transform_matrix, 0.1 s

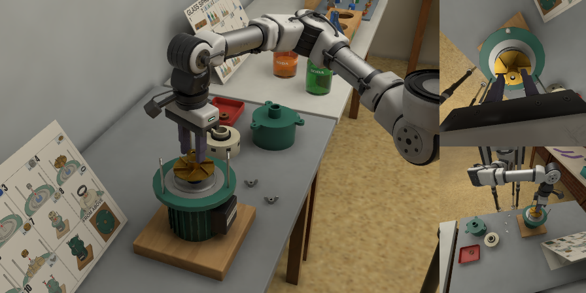R 684 142 242, 2 0 -100, 93 -36 1, 35. Base. Camera 296 899 845, 33 -75 -57, -92 -39 -1
matrix: 0.362 0.932 0.016 0.684 0.932 -0.362 -0.001 0.142 0.005 0.015 -1.000 0.242; gripper: 0.035
base: 0.000 0.000 0.000

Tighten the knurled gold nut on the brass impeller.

matrix: 0.362 0.932 0.015 0.684 0.932 -0.362 0.000 0.142 0.005 0.014 -1.000 0.241; gripper: 0.000
